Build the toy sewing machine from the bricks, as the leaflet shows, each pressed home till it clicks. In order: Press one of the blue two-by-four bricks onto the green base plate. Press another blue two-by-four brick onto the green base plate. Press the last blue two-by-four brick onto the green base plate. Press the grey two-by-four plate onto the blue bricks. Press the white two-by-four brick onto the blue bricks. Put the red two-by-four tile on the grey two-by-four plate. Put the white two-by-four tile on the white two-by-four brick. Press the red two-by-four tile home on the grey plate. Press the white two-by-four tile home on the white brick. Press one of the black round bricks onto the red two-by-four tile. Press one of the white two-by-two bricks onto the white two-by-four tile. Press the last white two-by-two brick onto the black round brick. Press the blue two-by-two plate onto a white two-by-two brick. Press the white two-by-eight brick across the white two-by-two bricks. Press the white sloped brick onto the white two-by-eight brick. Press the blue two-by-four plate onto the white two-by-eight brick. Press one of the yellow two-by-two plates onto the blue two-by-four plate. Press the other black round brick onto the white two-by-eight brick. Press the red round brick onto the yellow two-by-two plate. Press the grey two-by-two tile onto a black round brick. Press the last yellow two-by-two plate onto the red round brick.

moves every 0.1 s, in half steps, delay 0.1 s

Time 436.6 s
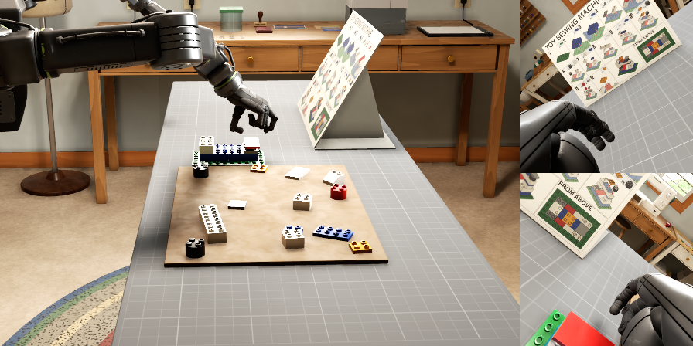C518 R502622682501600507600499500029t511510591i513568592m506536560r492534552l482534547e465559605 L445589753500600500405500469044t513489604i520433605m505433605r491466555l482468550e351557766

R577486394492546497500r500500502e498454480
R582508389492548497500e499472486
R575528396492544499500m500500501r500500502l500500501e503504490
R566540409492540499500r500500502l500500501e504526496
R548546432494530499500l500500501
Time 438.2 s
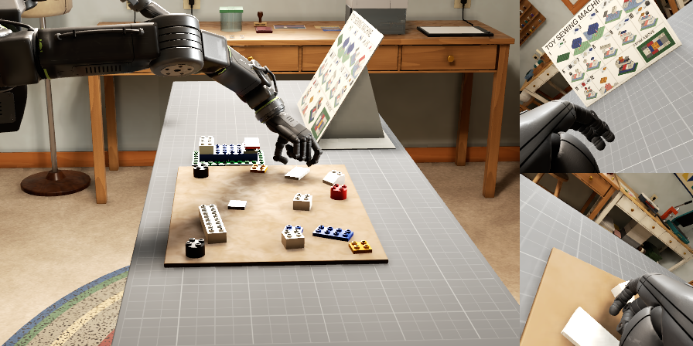C518 R523636654503600499591497459023t513515591i514564592m506536562r492534555l482533550e466563603 L445589753500600500405500469044t513489604i520433605m505433605r491466555l482468550e351557766

R498520496t500502500i500495500
Ri500495500
Rt500496500i501495500
Ri501495500
Rt500500499i500498499
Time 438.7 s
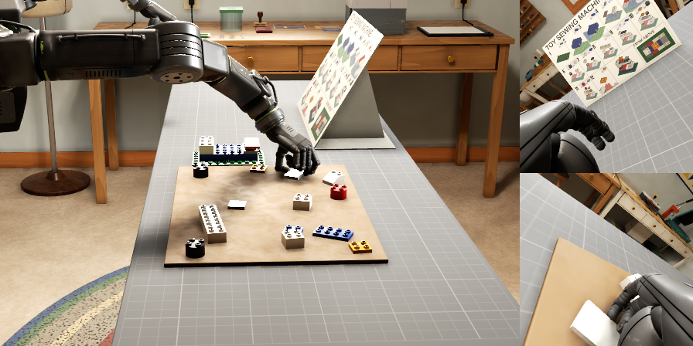C518 R523639654503600499591497459020t513514590i514557592m506536562r492534555l482533550e466565603 L445589753500600500405500469044t513489604i520433605m505433605r491466555l482468550e351557766

Rt500505499i500497498m500500498r500500498l500500498
Rt500506499i500497498m500500497l501500498
Rt501506499i501496498r500500497
Ri501494498m500500497l501501498
R500500498t500504499m500500497r500500498
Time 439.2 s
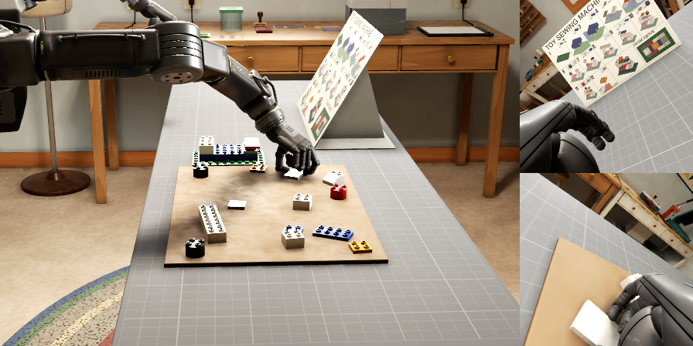C518 R523639654503600499591497459016t514518590i514558591m506536559r492534553l483533548e466565603 L445589753500600500405500469044t513489604i520433605m505433605r491466555l482468550e351557766

Rr500500498l500500498
Ri501494498m500500497r500500498l500500498
hold
R498500498m500500497r500500498l500500498
R498494498
R498484498
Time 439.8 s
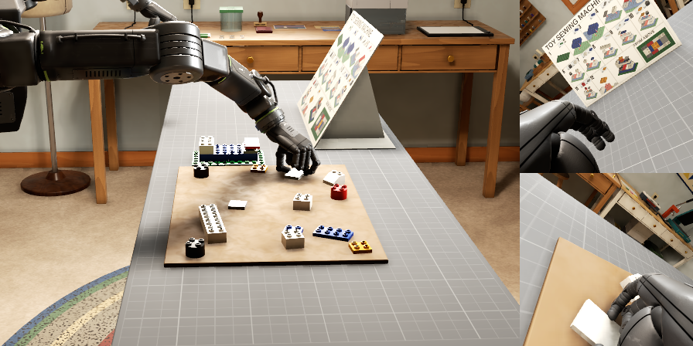C518 R523639654503600499591497459016t514519591i514558592m506537554r492534549l482533544e466565603 L445590753500600500405500469044t513489604i520433605m505433605r491466555l482468550e351557766

R498470500m500501499r500501498l500501499
R492458501500498500500e500470500
R471446514500492498500
R443436529502484498500
R414434547504478498500e490428495
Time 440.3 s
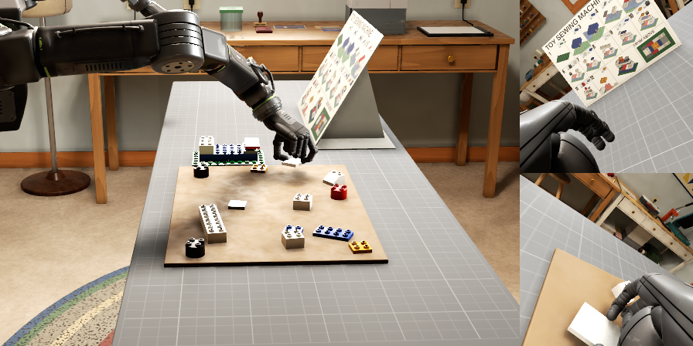C518 R519630656504600499593496462017t514519591i514558592m506537553r492534548l482534543e466557601 L445590753500600500405500469044t513489604i520433605m505433605r491466555l482468550e350557766

R394436559506472499500e488428505
R382446566506468501500e485436513
R373458571506466501500e486454517
R371474573506464501500e488470527
R371488573506464501500e489484535
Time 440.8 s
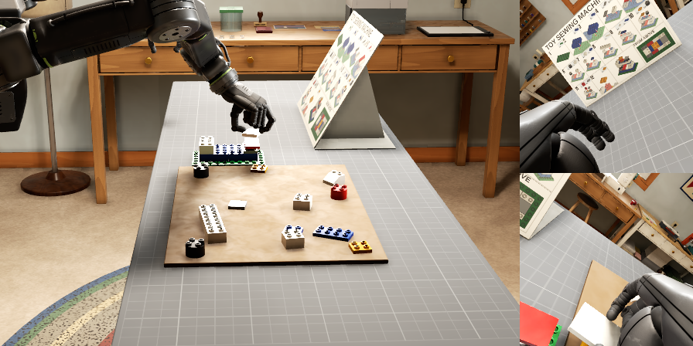C518 R494619671505600504599496485017t514519591i514558592m506537553r492534548l482534543e463544603 L445589753500600500405500469044t513489604i520433605m505433605r491466555l482468550e351557766

R378506570506466501500e490498541
R390518563506470501500e490506545
R422530543506478503500
R454536522
R481528506
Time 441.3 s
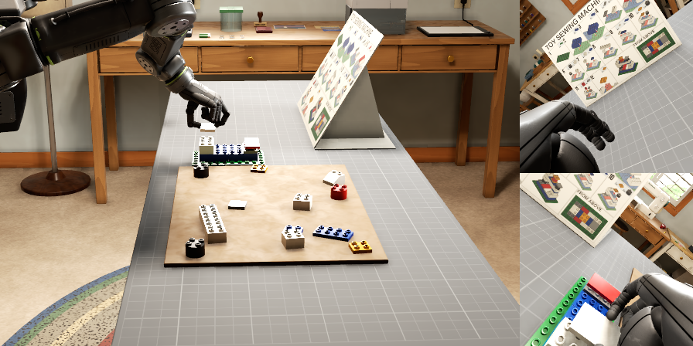C518 R474623683503600509600497504017t514519591i514558592m506537553r492534548l482534543e461546611 L445590753500600500405500469044t513489604i520433605m505433605r491466555l482468550e351557766

R494514499
hold
hold
hold
R498508498502500496500
R498516496507500493500
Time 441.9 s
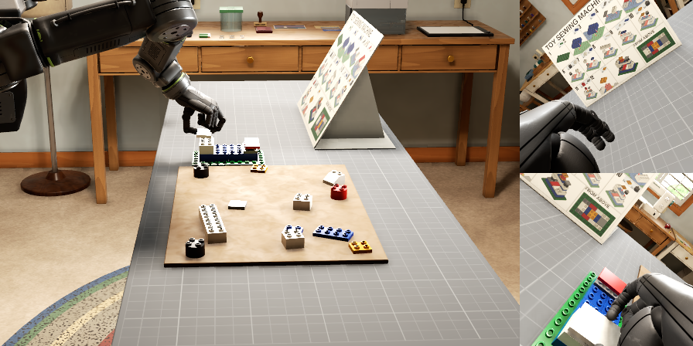C518 R473625683503600509600497505017t514519591i514558592m506537553r492534548l482534543e462547612 L445589753500600500405500469044t513489604i520433605m505433605r491466555l482468550e351557766

R498518496
R498512498
hold
hold
hold
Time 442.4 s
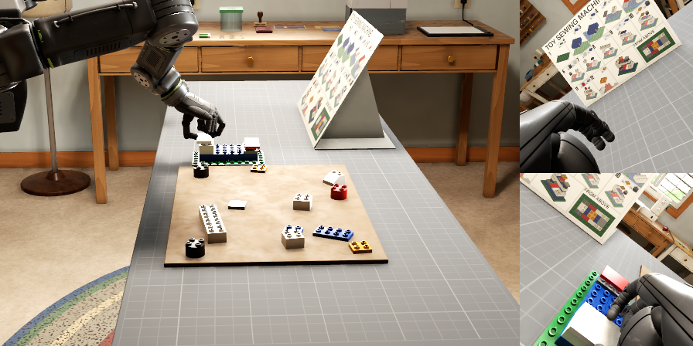C518 R473628683506599512600494504017t514519591i514558592m506537553r492534548l482534543e462549612 L445589753500600500405500469044t513489604i520433605m505433605r491466555l482468550e351557766

hold
hold
R498500498
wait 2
Rt499501499i500497499r500501500
Rt500499500i500499500r500500499
R498498498i500501500r500499500
R498494498t500498500i500502500r500499500
R498486498t500497500i500503500
R498474498t499496500i499505500m500500501r500500501l500500501
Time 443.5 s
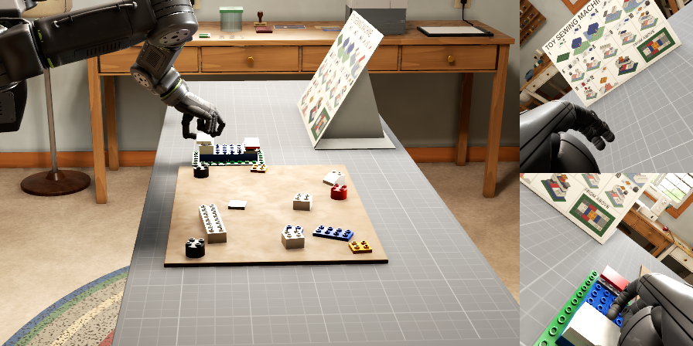C518 R473627683506599512600494504019t514517591i514560592m506537553r492534548l482534543e462549612 L445590753500600500405500469044t513489604i520433605m505433605r491466555l482468550e351557766

R498460498i499505500m500499504r500500502l501498502e494472495
R498450498m500500505r500500504l500499504
R498460498m500500505
Rm500500505l500500503
Rm500499504r500501503l501499502
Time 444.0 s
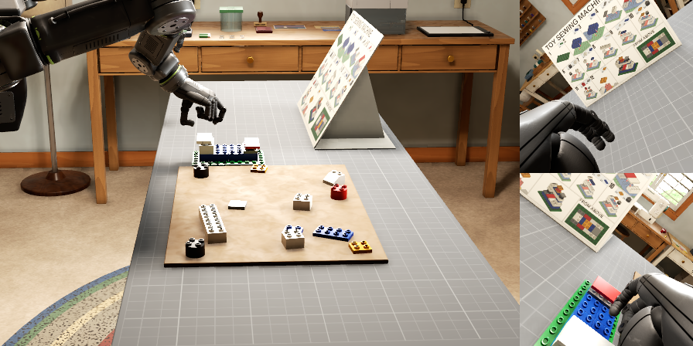C518 R473619684506599512600494504025t513514591i513565592m506537559r492534552l482533547e461543611 L445589753500600500405500469044t513489604i520433605m505433605r491466555l482468550e351557766

R500498498l501499502
Rr500500503
Rm500500501
Rl500501501
Ri500501501
Rt501497506i500506508m499501510
Rt501489512i502515513m498512529
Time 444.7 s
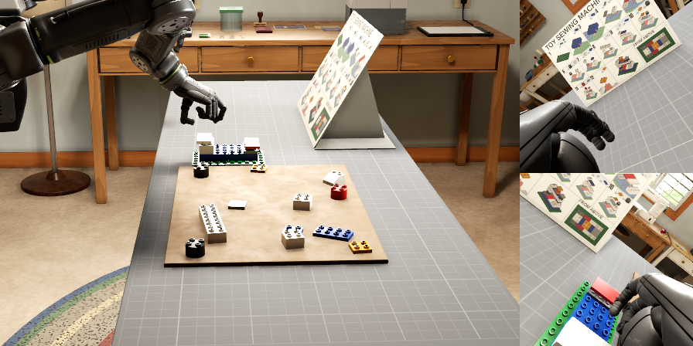C518 R473619684506599512600494504026t513513592i513567594m505536564r492534555l482533550e461543611 L445589753500600500405500469044t513489604i520433605m505433605r491466555l482468550e351557766

Rt502480512i505520511m499531540
Rt500480507m500549532
Ri505507501m501539516
Rt498495500i503504500m501525503
Rt499497500m501512500
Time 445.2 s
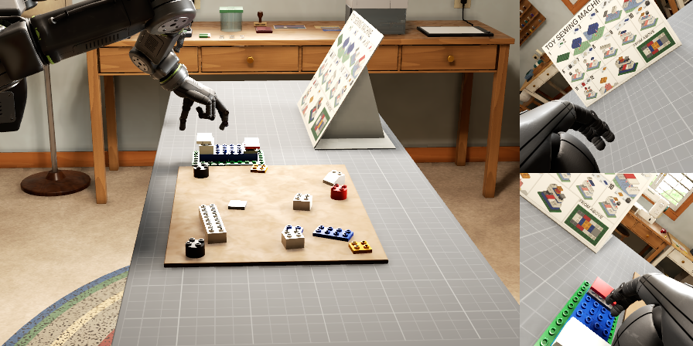C518 R473619684506599512600494504080t514491604i519588605m505583606r492534555l482533550e461543611 L445589753500600500405500469044t513489604i520433605m505433605r491466555l482468550e351557766

hold
hold
hold
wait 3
R504494498500490500500t499503501i500499500m500497499
R512488497500480500500
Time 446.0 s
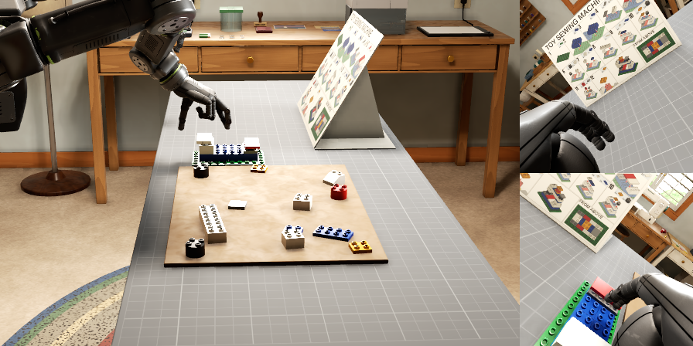C518 R473619684506599512600494505080t513489603i520588605m505590606r492534555l482533550e461543610 L445589753500600500405500469044t513489604i520433605m505433605r491466555l482468550e351557766

R524486498498462500500m500497500
R532490499496446502500
R538494499494430501500e509494445
R544496500494422501500
R546498500494420499500
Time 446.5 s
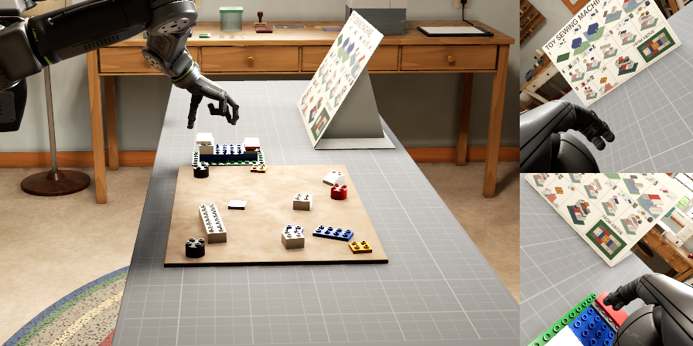C518 R479618684501600510592496540080t512492604i519583606m505586605r492534555l482533550e463542600 L445589753500600500405500469044t513489604i520433605m505433605r491466555l482468550e351557766

R546500500494418499500
R546504498494418497500
R548506500496418498500
R550508502496418496500
R548510502496418496500
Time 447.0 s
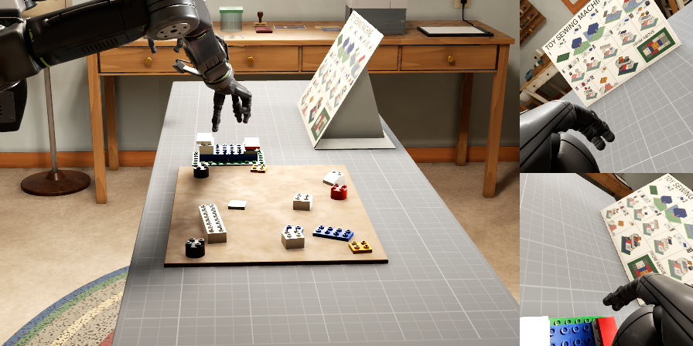C518 R489619684497600503552499585080t512492604i519583606m505586605r492534555l482533550e465547595 L445589753500600500405500469044t513489604i520433605m505433605r491466555l482468550e351557766

R544514500497422494500
R538518499498428496500
R528520498500442496500
R518520500500458496500
R508514497500476496500
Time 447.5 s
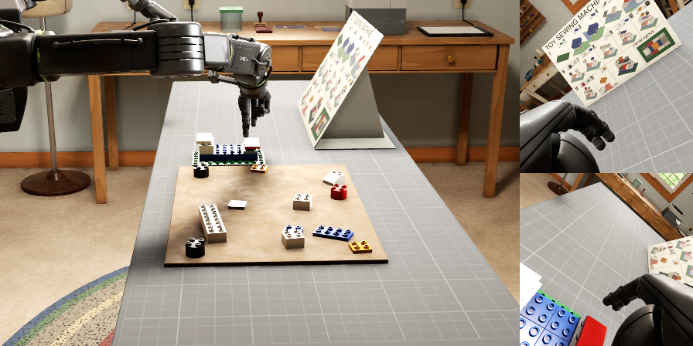C518 R498622685498600500505500600080t512492604i519583606m505586605r492534555l482533550e467563596 L445589753500600500405500469044t513489604i520433605m505433605r491466555l482468550e351557766

R502506498500488498500
hold
hold
hold
hold
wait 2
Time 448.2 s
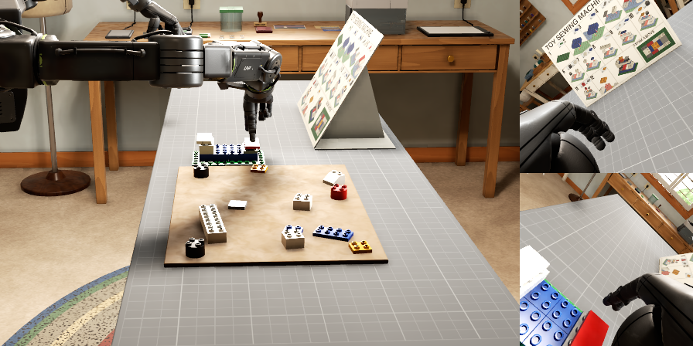C518 R499623685500600500494500600080t512492604i519583606m505586605r492534555l482533550e467567598 L445589753500600500405500469044t513489604i520433605m505433605r491466555l482468550e351557766

R500496496
hold
hold
R498498498
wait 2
R498510498
R498522500500502498500e499506508
R498528500
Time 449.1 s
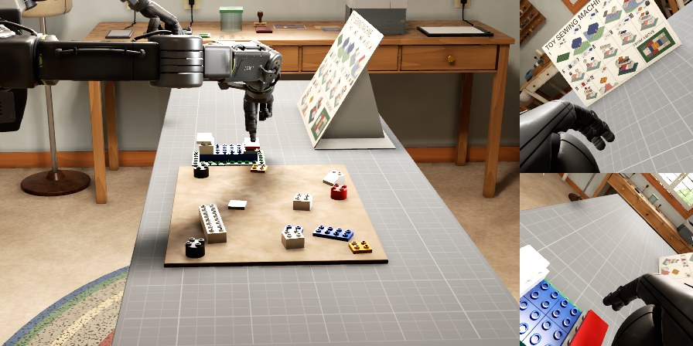C518 R499624685500600500494500600080t512492604i519583606m505586605r492534555l482533550e467567598 L445589753500600500405500469044t513489604i520433605m505433605r491466555l482468550e351557766

R498524498
R498518498
R498514496
hold
hold
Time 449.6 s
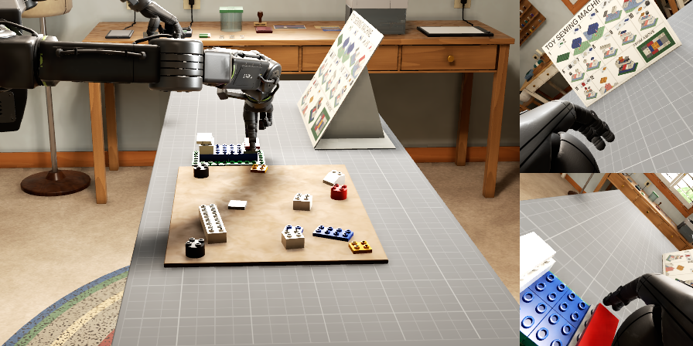C518 R499629685500600500495500600080t512492604i519583606m505586605r492534555l482533550e466569599 L445589753500600500405500469044t513489604i520433605m505433605r491466555l482468550e351557766

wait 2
Rt500507501i500499499m500496500
R498498498i500499499
Ri501500499m500496500
Rt500504500i501503499m500496500
Ri501503498m500495500
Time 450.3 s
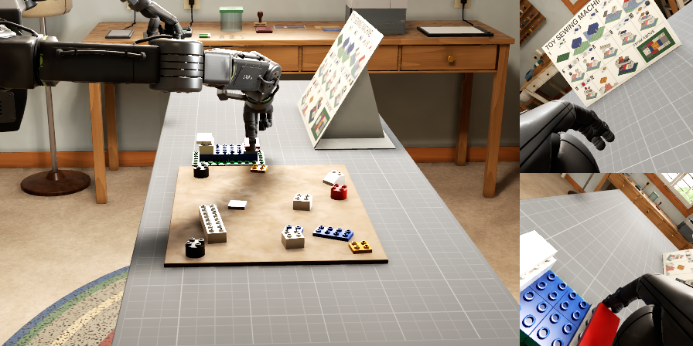C518 R499629685501600500495500600068t512499605i520579607m505582605r492534555l482533550e466569599 L445589753500600500405500469044t513489604i520433605m505433605r491466555l482468550e351557766

Rt500503500i500505499
Rt500503500i500508498m500495500
Rt500503500m500495500
Rt500503500m500495500
Rt500501500i500501500m500499500
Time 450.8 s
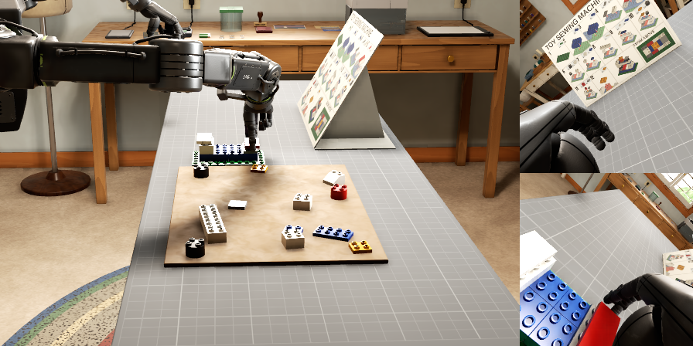C518 R499629685501600500495500600066t513502605i520586605m505576606r492534555l482533550e466569599 L445589753500600500405500469044t513489604i520433605m505433605r491466555l482468550e351557766

Rt500507500i500497501m500497499r500500499l500500499
Rt500514500i500493502m500494499r500500497l500500498
Rt500515500m500493499
Ri500494501m500490499l501500498
Rr500500498l501500498
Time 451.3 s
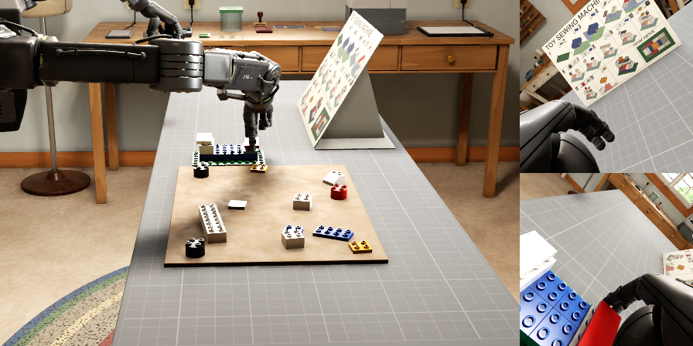C518 R499629685501600500495500600060t513506605i520580607m505577605r492534552l482533548e466569599 L445589753500600500405500469044t513489604i520433605m505433605r491466555l482468550e351557766

Rt500512499m500489499r500500498
Rt500513499m500488499r499500498l500500498
Rr499500498l500500498
hold
Rt499513499i500498500r500501498l500500498
hold
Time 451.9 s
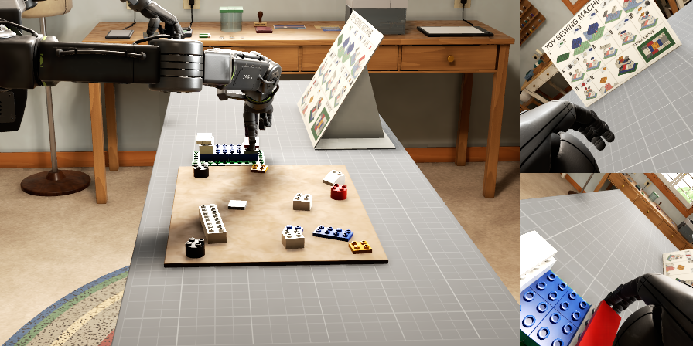C518 R499629685501600500495500600059t513506605i520579607m505577605r491534549l482533545e466569599 L445589753500600500405500469044t513489604i520433605m505433605r491466555l482468550e351557766

hold
R498490498
R496480498r500501499l500501499
R486470497
R470468493500498500500
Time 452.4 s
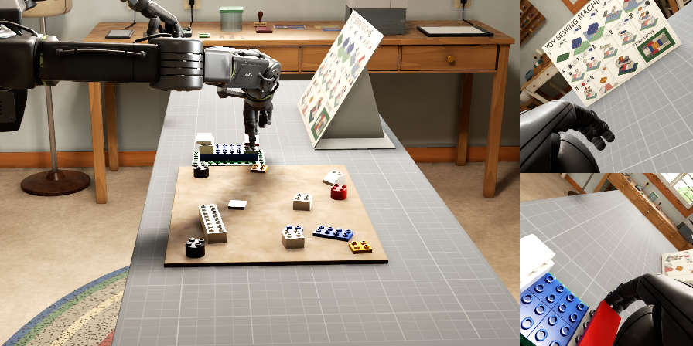C518 R499627685501600500495500600059t513506605i520579607m505577605r492535548l482534543e467568598 L445590753500600500405500469044t513489604i520433605m505433605r491466555l482468550e351557766

R453478492500494502500
R443494491500492502500
R457514492e501496486
R476524494
R492520497
